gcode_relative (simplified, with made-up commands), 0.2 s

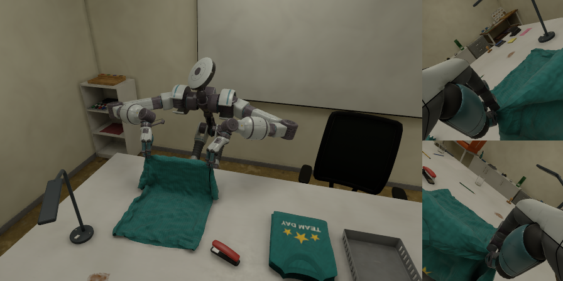R 735 -164 220, 26 8 -96, 92 27 27, 0, tips 22 53 151, 27 72 155, 6 65 153. L 734 231 222, 26 -7 -96, -93 26 -27, 0, tips 21 -56 150, 29 -71 155, 6 -61 152. Base. Camera 1900 529 1051, -85 -22 -49, -26 97 1

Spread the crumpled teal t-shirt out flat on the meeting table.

T1 G91 G1 X0.0 Y-0.4 Z0.2 A-0.1 B0.2 C0.1 S0.0
